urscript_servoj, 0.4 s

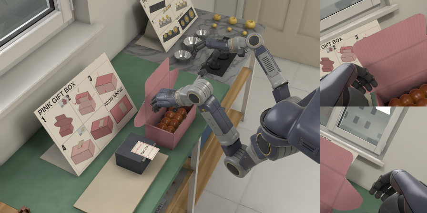R joints -13 43 17 81 37 -67 -30, 656 -42 233, 36 48 -80, 73 39 56, 36, tips 15 21 124, 21 72 125, 4 72 125, -12 73 122, -28 75 109. L joints -16 34 24 112 -12 -93 14, 544 226 202, 25 -18 -95, -89 -43 -16, 39, tips 15 -20 125, 21 -74 125, 4 -74 125, -12 -75 122, -28 -76 109. Torso joints 531. Camera -306 964 1212, 57 -47 -67, -64 -77 0
servoj([-0.2192, 0.7421, 0.2922, 1.4183, 0.6405, -1.1703, -0.5231]) # right
rq_move(159) # right
set_thumb([0.015, 0.021, 0.124]) # right
set_index([0.021, 0.072, 0.125]) # right
set_middle([0.004, 0.072, 0.125]) # right
set_ring([-0.012, 0.073, 0.122]) # right
set_little([-0.028, 0.075, 0.109]) # right
servoj([-0.2863, 0.5860, 0.4186, 1.9550, -0.2143, -1.6295, 0.2388]) # left
rq_move(151) # left
set_thumb([0.015, -0.020, 0.125]) # left
set_index([0.021, -0.074, 0.125]) # left
set_middle([0.004, -0.074, 0.125]) # left
set_ring([-0.012, -0.075, 0.122]) # left
set_little([-0.028, -0.076, 0.109]) # left
set_torso([0.531])

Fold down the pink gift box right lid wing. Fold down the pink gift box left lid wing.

servoj([-0.2374, 1.0021, 0.2546, 1.0861, 0.4072, -1.2011, -0.2282]) # right
rq_move(160) # right
set_little([-0.027, 0.075, 0.109]) # right
servoj([-0.0447, 0.6361, 0.6711, 1.9419, 0.2148, -1.6571, 0.0965]) # left
rq_move(175) # left
set_thumb([0.015, -0.027, 0.123]) # left
set_index([0.021, -0.069, 0.125]) # left
set_middle([0.004, -0.072, 0.125]) # left
set_ring([-0.012, -0.072, 0.122]) # left
set_little([-0.028, -0.075, 0.109]) # left
